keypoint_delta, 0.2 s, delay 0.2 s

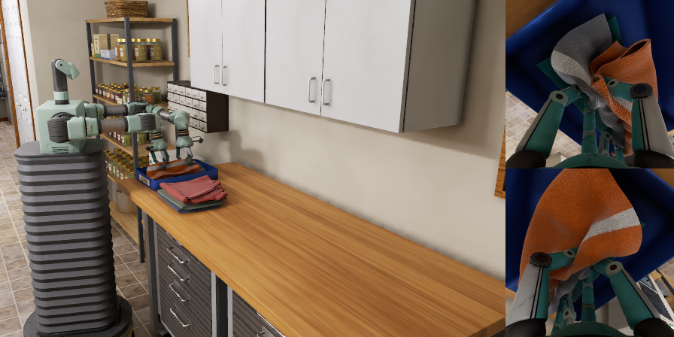R -475 690 2422, 15 98 -11, -55 17 82, 20, tips 0 -22 145, -5 0 143, -26 10 146. L -355 691 2500, 10 99 -14, 57 -17 -80, 13, tips 0 26 146, 2 -6 146, -8 -6 143. Base. Camera 765, 0 28 96, 100 -1 0

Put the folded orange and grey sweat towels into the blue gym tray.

R512491483470511544486498520t500518491i481486481m526490487 L512491483474508536479497529t500478490i478518480m519511486 B500500500
